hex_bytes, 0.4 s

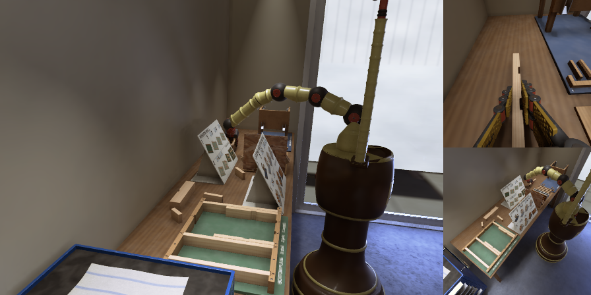R 109 670 2259, 17 67 72, 97 -1 -23, 18. Base. Camera 1506, 1 30 95, 100 -2 0

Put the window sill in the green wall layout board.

8AD7FA767800800800F00800800800
